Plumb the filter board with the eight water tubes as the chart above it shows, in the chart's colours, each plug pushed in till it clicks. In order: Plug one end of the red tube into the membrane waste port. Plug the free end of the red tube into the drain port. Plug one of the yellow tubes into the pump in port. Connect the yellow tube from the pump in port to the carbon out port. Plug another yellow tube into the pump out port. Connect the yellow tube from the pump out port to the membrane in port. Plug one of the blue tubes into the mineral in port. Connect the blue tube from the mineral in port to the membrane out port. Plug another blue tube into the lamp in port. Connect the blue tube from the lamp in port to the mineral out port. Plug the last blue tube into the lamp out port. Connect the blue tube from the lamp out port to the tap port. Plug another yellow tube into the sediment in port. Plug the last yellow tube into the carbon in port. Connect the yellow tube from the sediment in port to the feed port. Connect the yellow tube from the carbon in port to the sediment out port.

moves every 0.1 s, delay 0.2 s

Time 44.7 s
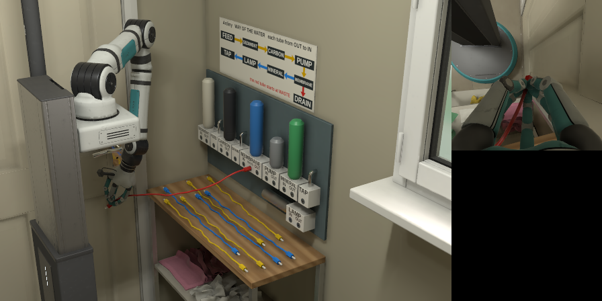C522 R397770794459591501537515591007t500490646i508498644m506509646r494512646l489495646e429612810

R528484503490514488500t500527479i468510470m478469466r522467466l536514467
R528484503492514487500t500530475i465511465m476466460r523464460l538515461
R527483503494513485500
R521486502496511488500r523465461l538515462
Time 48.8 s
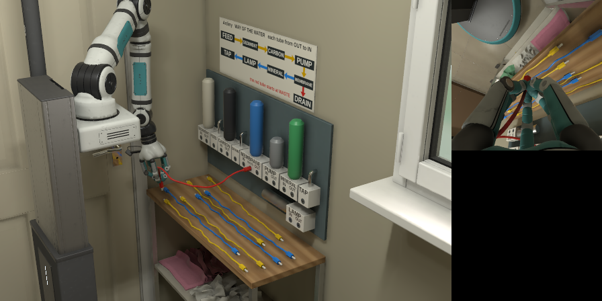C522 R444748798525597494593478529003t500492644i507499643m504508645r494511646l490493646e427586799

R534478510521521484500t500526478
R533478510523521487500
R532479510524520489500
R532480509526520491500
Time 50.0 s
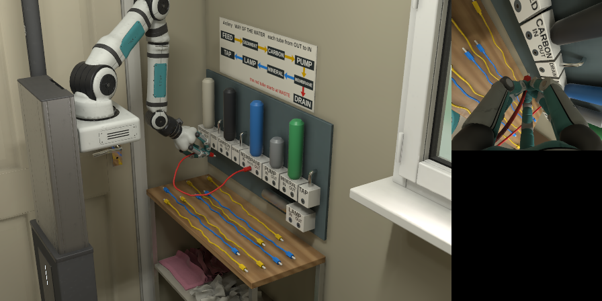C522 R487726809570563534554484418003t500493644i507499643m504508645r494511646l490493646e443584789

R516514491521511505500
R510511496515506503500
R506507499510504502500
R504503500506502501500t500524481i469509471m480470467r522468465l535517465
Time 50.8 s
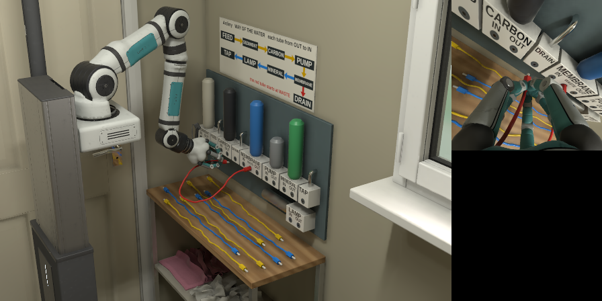C522 R498734806573554543534526410003t500493644i507499643m504508645r494511646l490493646e459599786

R500499498
hold
hold
hold
hold
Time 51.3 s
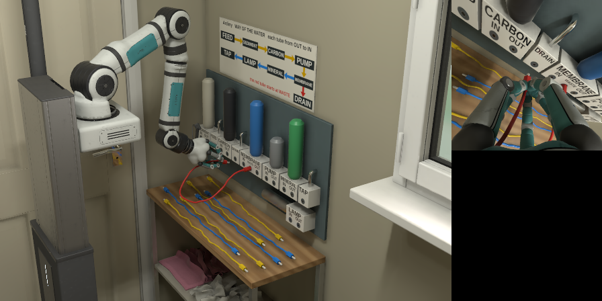C522 R498734806573553543534526410003t500493644i507499643m504508645r494511646l490493646e460599785

hold
R500499499
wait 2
R500498499501501499500
R503496502503502495500
R506495505505503492500
R508497506503502494500
R509499504501501497500
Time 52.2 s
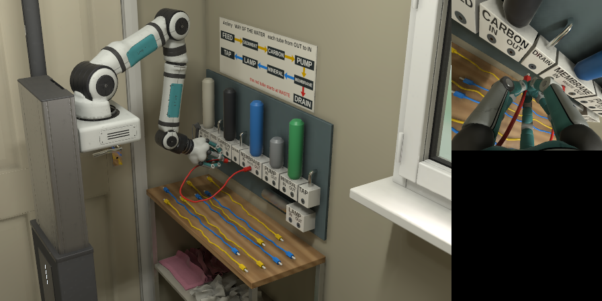C522 R499733807576548543534527410003t500493644i507499643m504508645r494511646l490493646e459600787

R508501501
R505502499
R503502500
R502502500
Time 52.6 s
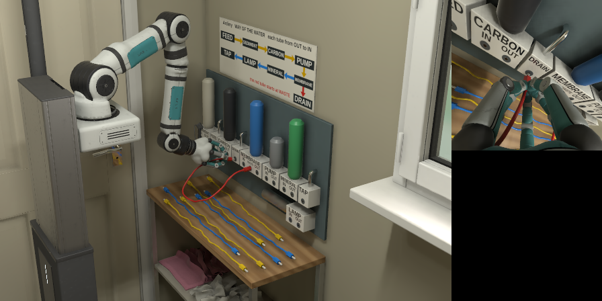C522 R503733809579544543534527410003t500493644i507499643m504508645r494511646l490493646e460603788

R502501500t500520485i474507478m483474474r519472472l531515472
R503500501t500522483i471508474m481471470r521469468l534516468
R504499501t500525480i468509470m479469465r523467463l537517463
R505499502t500526478i467510467m478468462r523465460l538518460
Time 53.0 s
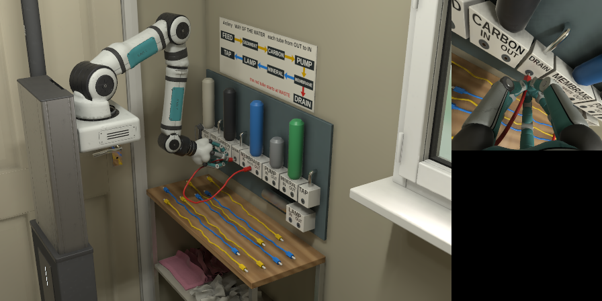C522 R503733809579544543534527410003t500493644i507499643m504508645r494511646l490493646e460604788

R506499503
R507499504
R509499505
R510500505
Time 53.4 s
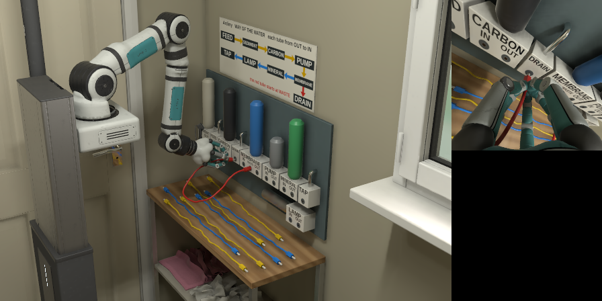C522 R503733809578545543534527410003t500493644i507499643m504508645r494511646l490493646e460604788

R511500506
hold
hold
R505500503
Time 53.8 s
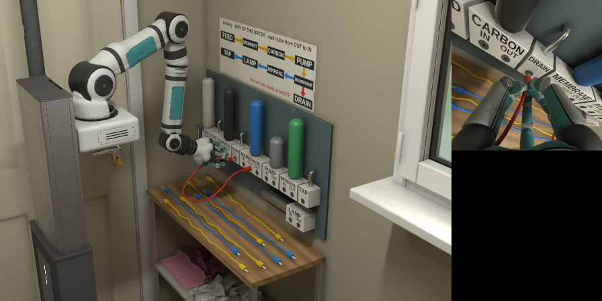C522 R504733809578545543533527410003t500493644i507499643m504508645r494511646l490493646e460603787

R501499501
R497498499
R495497497
R494497496t500524481i469509471m480469466r522467464l536517464
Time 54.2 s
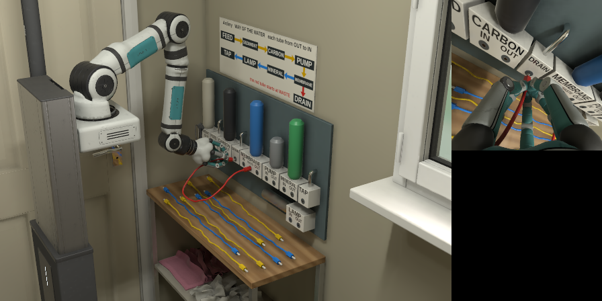C522 R503733809579545543533527410003t500493644i507499643m504508645r494511646l490493646e460603788

R495496497t500519486i474507479m483474475r519472473l530515473
R498497499t500518487i476506481m484475477r518473475l529514475
hold
R502500499
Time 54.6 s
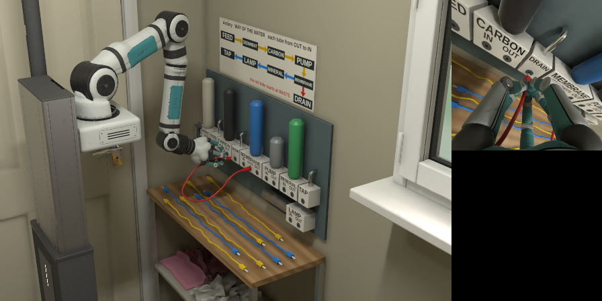C522 R502732809579544543534527410003t500493644i507499643m504508645r494511646l490493646e459603788

R503500499
R503501499
R502501499
R502501499l529515475
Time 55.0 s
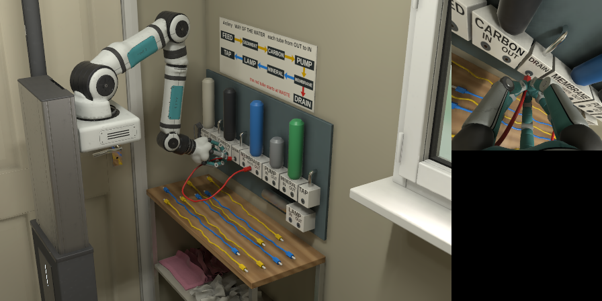C522 R503732809579544543534527410003t500493644i507499643m504508645r494511646l490493646e460603788

R502502499
R502501499
R502500500t500520485i474507478m483474474r519472472l531515472
R502499501t500522483i471508474m481471470r521469468l534516468
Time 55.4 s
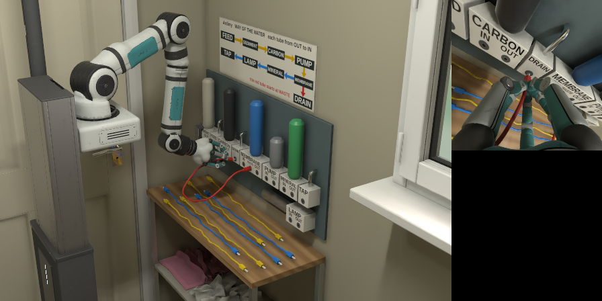C522 R503733809579544543534527410003t500493644i507499643m504508645r494511646l490493646e460604788

R502498501t500525480i468509470m479469465r523467463l537517463
R503498502t500526478i467509467m479468462r524466460l538518460
R504499502
R505499502t500523481i469508471m480470467r522468465l535517465
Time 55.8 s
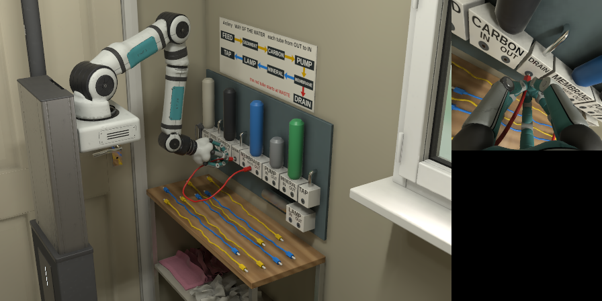C522 R504733809579544543534527410003t500493644i507499643m504508645r494511646l490493646e460604788

R506499503t500526478i467509467m479468462r524466460l538518460
R506499503m479467463
hold
hold
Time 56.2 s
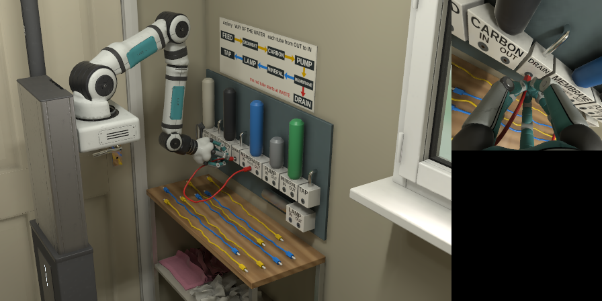C522 R504733810579545543533527410003t500493644i507499643m504508645r494511646l490493646e460603787

hold
hold
hold
R507499503
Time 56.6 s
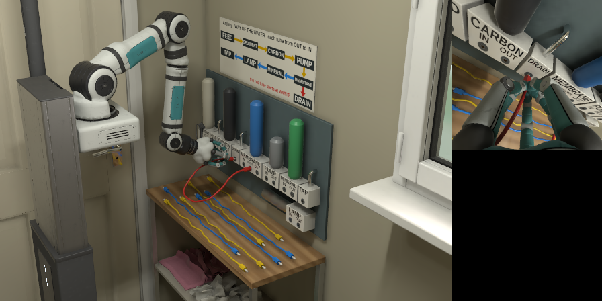C522 R504733810578545543533527410003t500493644i507499643m504508645r494511646l490493646e460603787

R508500504
hold
R507499504t500526479
R508499504
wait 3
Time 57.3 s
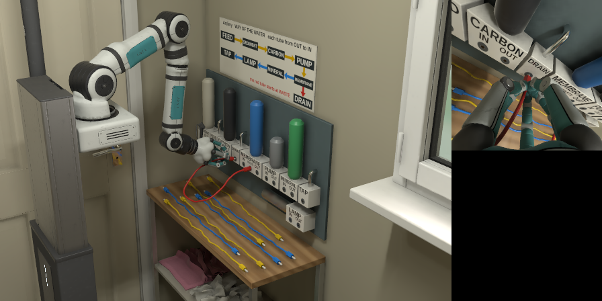C522 R504733810578545543533527410003t500493644i507499643m504508645r494511646l490493646e460603787

R503500501
R498500498
R495499496
R493499495t500524481i469509471m480469466r522467464l536517464
R493499495t500524480i468509470m479469465r523467463l536517463
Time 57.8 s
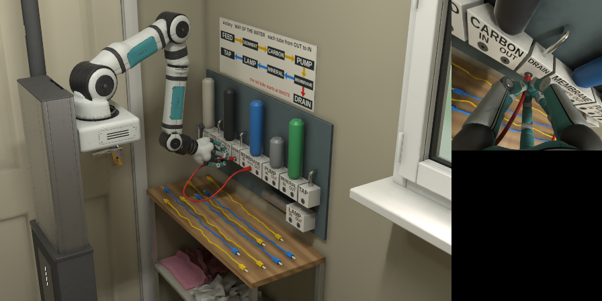C522 R504733810579545543534527410003t500493644i507499643m504508645r494511646l490493646e460603787

Rt500526478i467509467m479468462r524466460l538518460
Rt500522484i471508475m482472471r521470469l533516469
Rt500518487i476506481m484475477r518473475l529515475
hold
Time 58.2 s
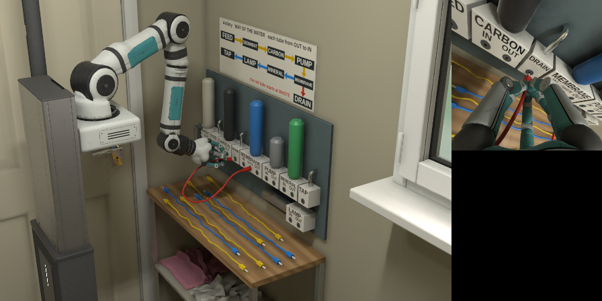C522 R502733809579544543534527410003t500493644i507499643m504508645r494511646l490493646e460604788

hold
hold
R501499499
R503499500
R503499501
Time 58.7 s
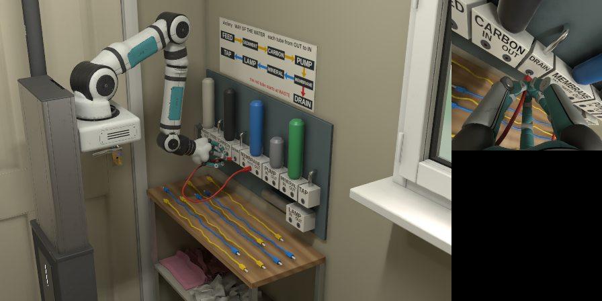C522 R502733809579544543534527410003t500493644i507499643m504508645r494511647l490493646e460604788

R503499501
R502499501
R503499501t500519486i475507479m484474475r519472473l530515473
Rt500522484i471508475m482471471r521470469l533516469
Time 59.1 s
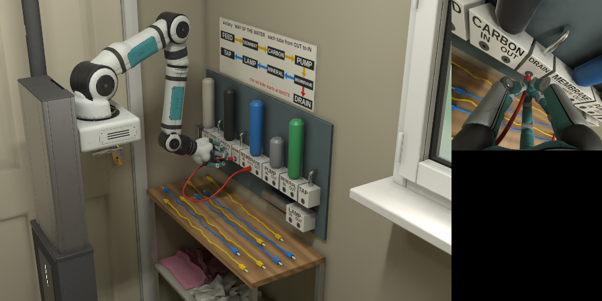C522 R504733809579544543534527410003t500493644i507499643m504508645r494511647l490493646e460603788

Rt500524480i468509470m480469465r523467463l536517463
Rt500526478i467509467m479467462r524466460l538518460
hold
R501500500
hold
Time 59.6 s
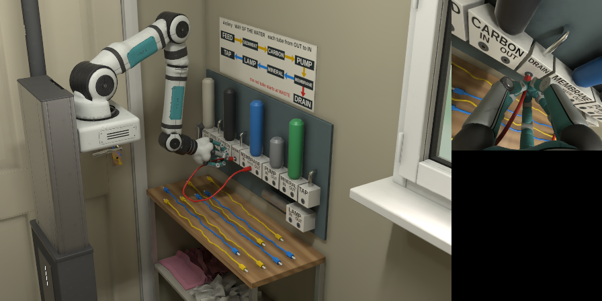C522 R504733809579545543533527410003t500493644i507499643m504508645r494511646l490493646e460603788

R500499500
R499498499
R500498499
R500498498t500525479i467509468m479468463r523466461l537518461
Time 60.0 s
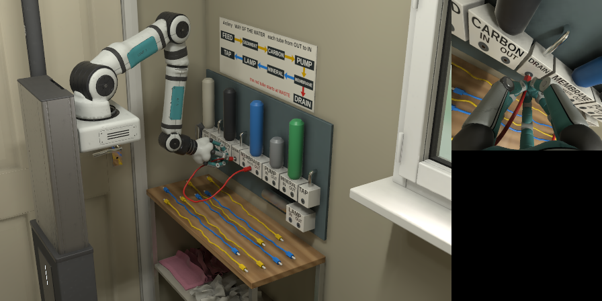C522 R504733810579544543533527410003t500493644i507499643m504508645r494511646l490493646e460603788

R500498497t500524481i468509471m480469466r523467464l536517464
R501499498t500522483i471508474m482471470r521469468l533516468
R502499499t500519486i475507479m484474475r519472473l530515473
R503499500t500522484i471508475m482471471r521470469l533516469
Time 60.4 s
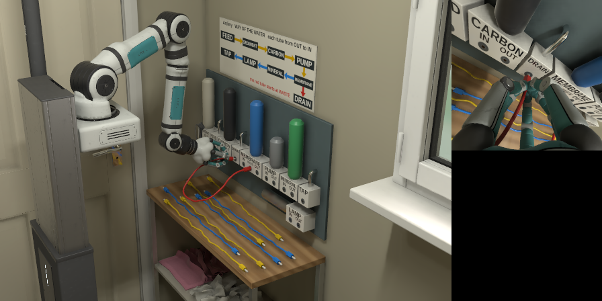C522 R504732809579545543534527410003t500493644i507499643m504508645r494511646l490493646e460603787

Rt500524481i468509471m480469466r523467464l536517464
Rt500526478i467509467m479467462r524466460l538518460
R502500499
R501501499
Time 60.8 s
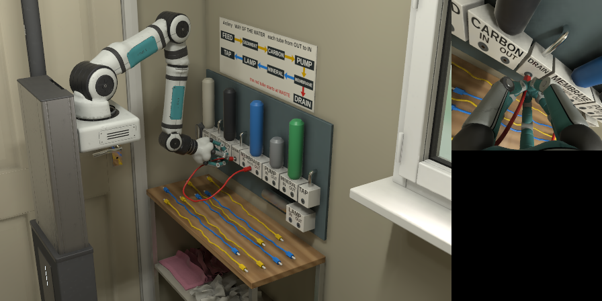C522 R504732809578545543534527410003t500493644i507499643m504508645r494511646l490493646e460603787

R502501499
R501501499
R499501499
R501500499
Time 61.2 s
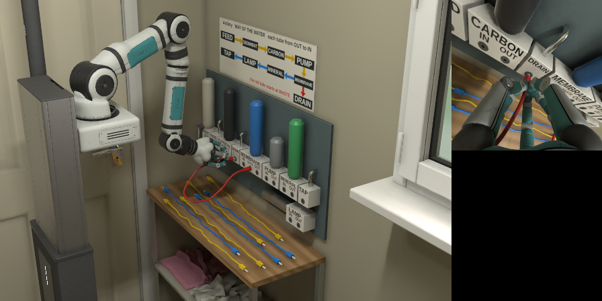C522 R504733809579544543534528410003t500493644i507499643m504508645r494511646l490493646e460603787

R502500499
R502499500
R503499500
hold
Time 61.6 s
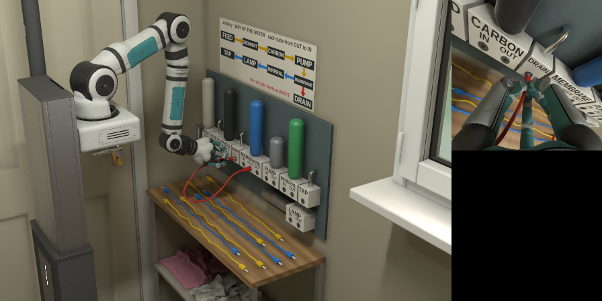C522 R504733809579544543534528410003t500493644i507499643m504508645r494511646l490493646e460604787

R502500501
R501500501
R501500500
R502499500
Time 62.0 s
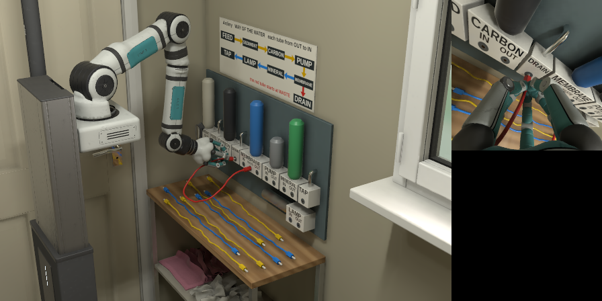C522 R504733809579544543534527410003t500493644i507499643m504508645r494511646l490493646e460603787

hold
R503499501
hold
R502500501
R501499501
R501498501
R502498501
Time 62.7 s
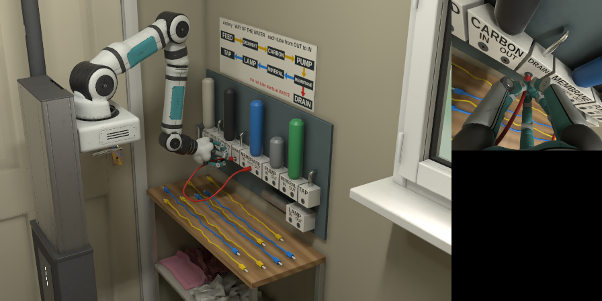C522 R504733809579545543533527410003t500493644i507499643m504508645r494511646l490493646e460603788

hold
R503499502
hold
R501497501
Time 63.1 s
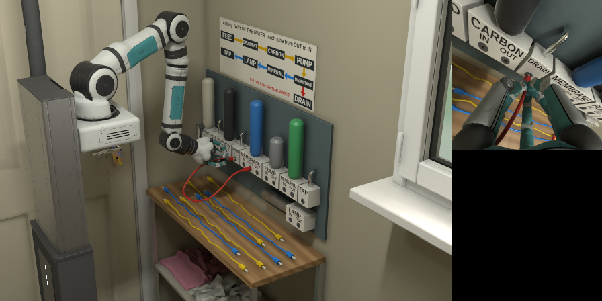C522 R504732810579545542533527410003t500493644i507499643m504508645r494511646l490493646e460603788

R501498501
R502499500
R503499501
hold
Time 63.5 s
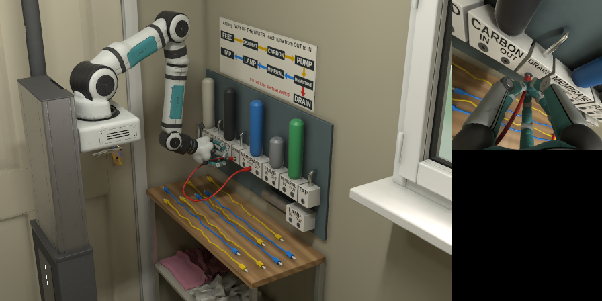C522 R504732810579545542533527410003t500493644i507499643m503508645r494511646l490493646e459603788

hold
hold
R502498500
hold
hold
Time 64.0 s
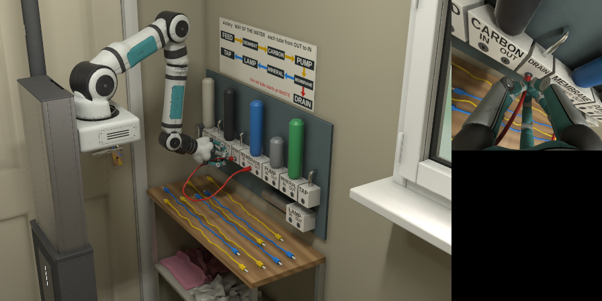C522 R504732810579545542533527410003t500493644i507499643m503508645r494511646l490493646e460603788

hold
R503499501
hold
R503498500
R502498499
R502499500
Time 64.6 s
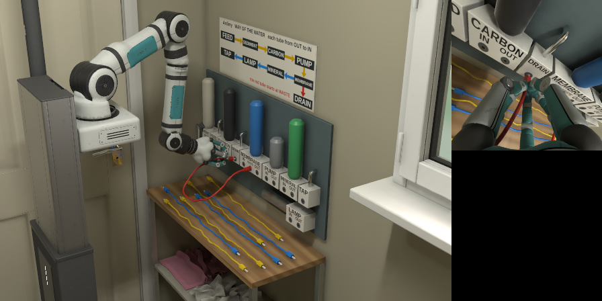C522 R504732810579545543533527410003t500493644i507499643m503508645r494511646l490493646e460603787

hold
R503499500
hold
R503498501
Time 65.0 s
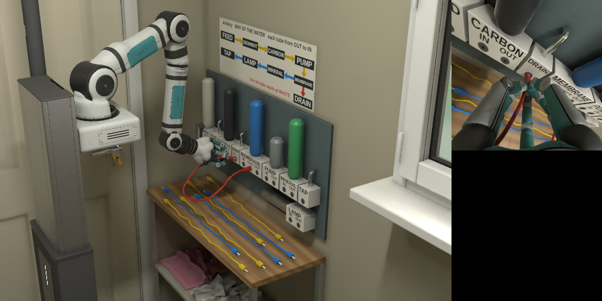C522 R504732810578545543533527410003t500493644i507499643m503508645r494511646l490493646e460603787

R503499499
R503500498
R502499499
R502499500
R503499501
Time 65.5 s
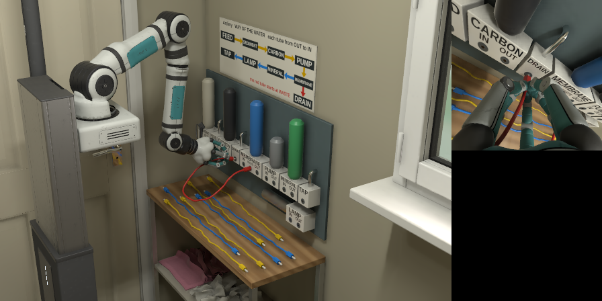C522 R504732809578545543534527410003t500493644i507499643m504508645r494511646l490493646e460603787

hold
hold
R503499499
R503501498
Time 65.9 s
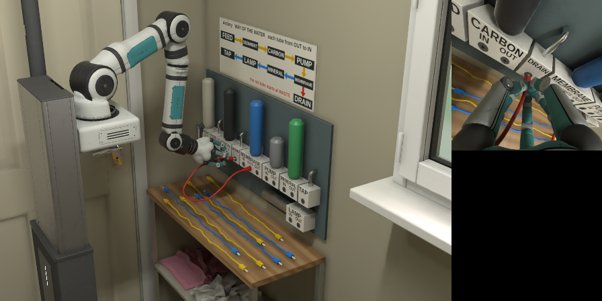C522 R504732809578545543534527410003t500493644i507499643m504508645r494511646l490493646e460603787

hold
R502501498
R501501498
R501500499
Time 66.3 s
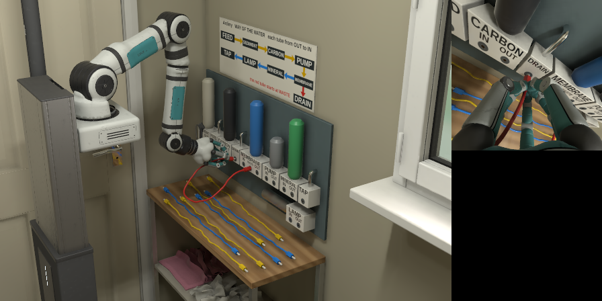C522 R504733809578544543534528410003t500493644i507499643m504508645r494511646l490493646e461603787

R502500500
hold
R503499500
hold
R502501500
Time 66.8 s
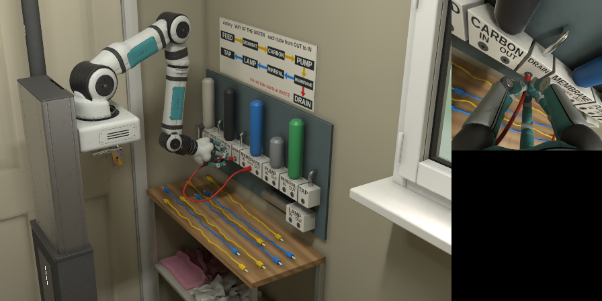C522 R504733809579544543534528410003t500493644i507499643m504508645r494511646l490493646e460604787

R501502500
R501503499
R500502500
R500499500
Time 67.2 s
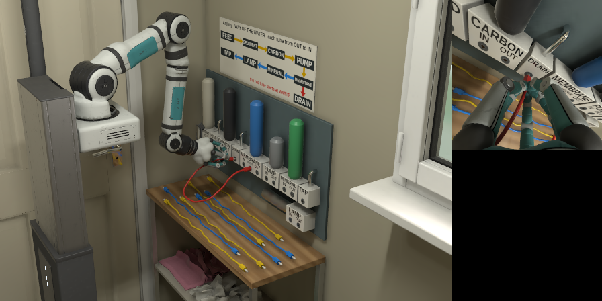C522 R504733809579544543534528410003t500493644i507499643m504508645r494511646l490493646e460604788

hold
R501499501
R502499501
hold
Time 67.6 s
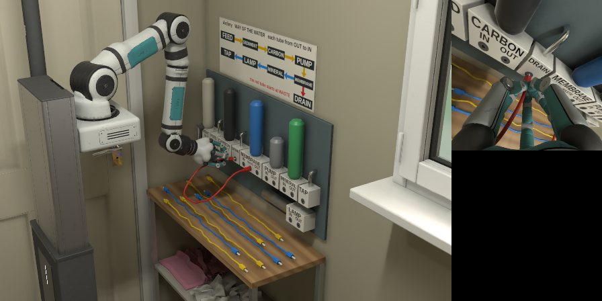C522 R504733810579544543534527410003t500493644i507499643m504508645r494511646l490493646e460604788

R502500501
R500500502
R500501502
R500500501
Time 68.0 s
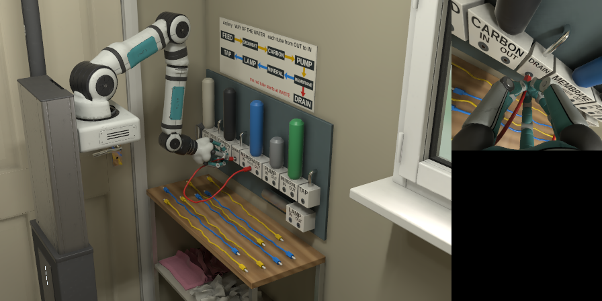C522 R504733810579544543533527410003t500493644i507500643m503508645r494511646l490493646e460604788

R499499500m479467463
R500499500
R501498501
R502498501
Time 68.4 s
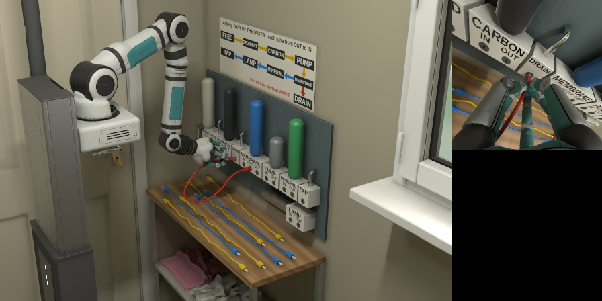C522 R504733810579544542533527410003t500493644i507500643m503509645r493511647l490493646e459604788

hold
R503499501
R501498501
R500497502
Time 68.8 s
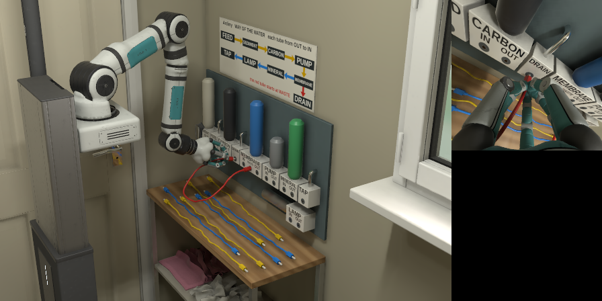C522 R504733810579545542533527410003t500493644i507500643m503509645r493510647l490493646e459603788

hold
R500497500
R499498500
R500499500
